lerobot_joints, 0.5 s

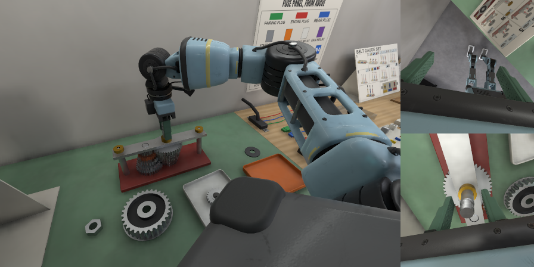R joints 137 57 -112 88 -79 87 -32, 535 -400 150, 1 -1 -100, -87 50 -1, 49. L joints 5 144 44 95 141 -94 37, 425 261 398, 0 0 -100, 0 -100 0, 110. Torso joints 427. Base. Head -54 36. Camera 155 -71 492, 48 -65 -58, -81 -59 0
{"right_j1.pos": 136.7, "right_j2.pos": 57.4, "right_j3.pos": -112.4, "right_j4.pos": 88.3, "right_j5.pos": -78.8, "right_j6.pos": 87.2, "right_j7.pos": -31.6, "right_grip.pos": 44, "left_j1.pos": 5.0, "left_j2.pos": 144.1, "left_j3.pos": 43.6, "left_j4.pos": 94.7, "left_j5.pos": 140.8, "left_j6.pos": -94.5, "left_j7.pos": 37.3, "left_grip.pos": 100, "t1.pos": 427.0, "forward.pos": 0.0, "left.pos": 0.0, "turn_left.pos": 0.0, "pan.pos": -53.7, "tilt.pos": 35.7}

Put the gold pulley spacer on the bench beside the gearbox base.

{"right_j1.pos": 134.4, "right_j2.pos": 57.8, "right_j3.pos": -112.7, "right_j4.pos": 89.0, "right_j5.pos": -80.1, "right_j6.pos": 84.6, "right_j7.pos": -31.2, "right_grip.pos": 44, "left_j1.pos": 5.0, "left_j2.pos": 144.1, "left_j3.pos": 43.6, "left_j4.pos": 94.6, "left_j5.pos": 140.8, "left_j6.pos": -94.5, "left_j7.pos": 37.3, "left_grip.pos": 100, "t1.pos": 427.0, "forward.pos": -0.1, "left.pos": -0.1, "turn_left.pos": 0.0, "pan.pos": -53.6, "tilt.pos": 35.7}
